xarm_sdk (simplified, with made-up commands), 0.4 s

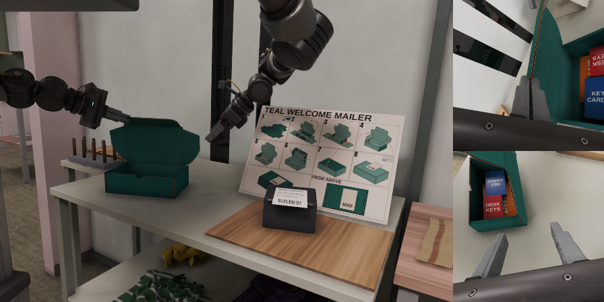R 610 -195 178, 14 69 -71, 98 0 19, 60. L 556 67 219, 61 -70 -36, -50 0 -86, 1. Base. Camera -385 -404 350, 96 16 -22, 17 -99 3
right.set_servo_cartesian([609.9, -194.6, 178.5, 165.0, -42.9, 100.1])
right.set_gripper_position(464)
left.set_servo_cartesian([556.1, 67.5, 219.2, -112.7, -20.5, -130.5])
left.set_gripper_position(11)
base.move(0.0, 0.0, 0.0)

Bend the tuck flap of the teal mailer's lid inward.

right.set_servo_cartesian([610.1, -194.3, 178.5, 165.1, -42.9, 100.1])
right.set_gripper_position(263)
left.set_servo_cartesian([556.0, 68.3, 218.9, -112.7, -20.7, -130.5])
left.set_gripper_position(266)
